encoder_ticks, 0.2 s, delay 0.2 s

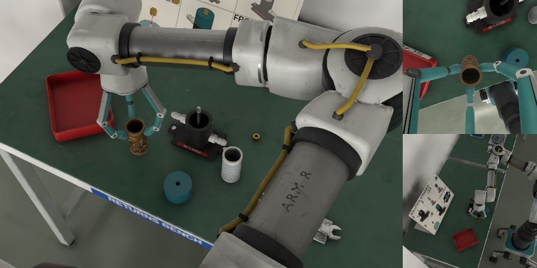R joints 107 14 -98 118 98 -81 -116, 441 99 105, 0 0 -100, -78 -62 0, 32, tips 0 -21 199, 20 12 199, -19 12 199. Torso joints 289. Base. Camera 39 -253 845, 50 26 -83, 45 -89 0
3265,2206,937,3393,3164,1130,732,32,0,-21,199,20,12,199,-19,12,199,289,0,0,2048

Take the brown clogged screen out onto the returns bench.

3233,2202,908,3398,3116,1151,743,18,0,-8,195,3,2,193,-3,2,193,289,0,0,2048
